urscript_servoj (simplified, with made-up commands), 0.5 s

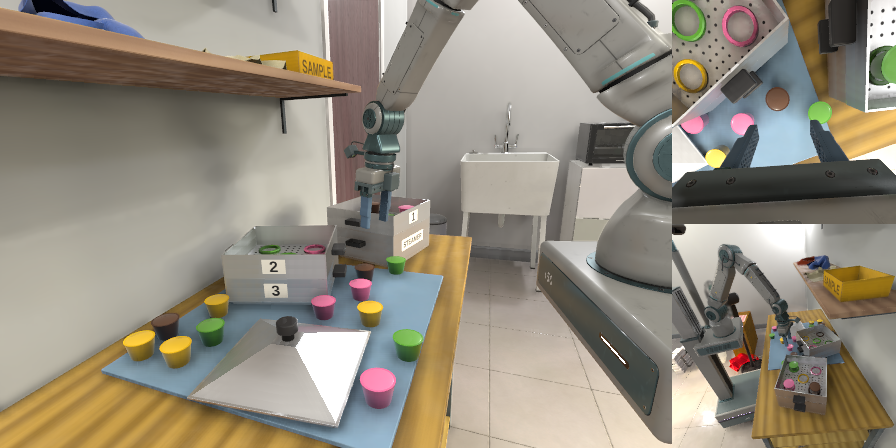R joints 25 31 -12 111 13 33 -16, 471 -281 161, 10 -5 -99, -50 -87 0, 63. Torso joints 537. Camera 402 543 382, 18 -95 -27, -98 -18 -4
servoj([0.4360, 0.5467, -0.2133, 1.9353, 0.2308, 0.5727, -0.2790])
rq_move(108)
set_torso([0.537])

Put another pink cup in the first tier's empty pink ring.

servoj([0.4060, 0.6353, -0.0459, 2.0580, 0.2261, 0.3040, -0.4273])
